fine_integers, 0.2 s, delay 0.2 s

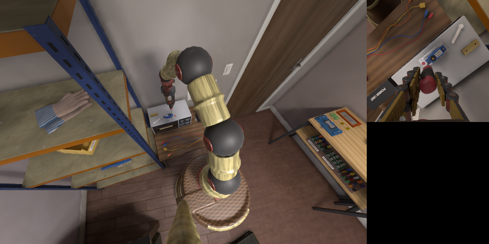R 654 87 213, -1 0 -100, 61 79 -1, 30. Base. Camera 43 173 1003, 46 -15 -88, -30 -95 0
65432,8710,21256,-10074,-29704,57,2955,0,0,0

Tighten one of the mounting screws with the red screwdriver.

65750,8427,20643,-10117,-29747,82,1998,-1,1,1
